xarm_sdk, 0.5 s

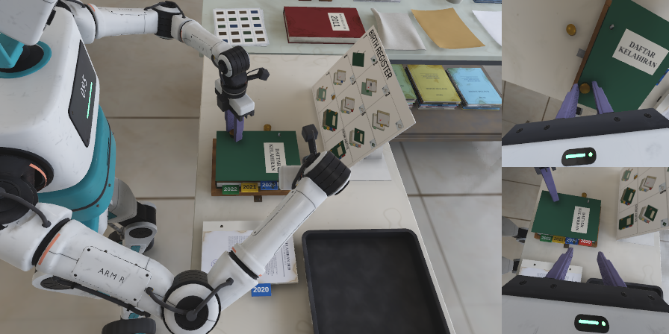R 569 -113 961, 7 49 -87, 99 -14 0, 60. L 454 143 871, 0 1 -100, 39 -92 0, 33. Base. Camera 346 -534 1656, 14 56 -81, 98 -18 5
right.set_servo_cartesian([569.0, -112.7, 960.7, -179.9, -30.0, 81.9])
right.set_gripper_position(400)
left.set_servo_cartesian([453.8, 143.2, 870.5, -179.8, -0.4, 23.2])
left.set_gripper_position(221)
base.move(0.0, 0.0, 0.0)

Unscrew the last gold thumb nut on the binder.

left.set_servo_cartesian([453.5, 143.7, 869.9, -179.9, 0.1, -38.9])
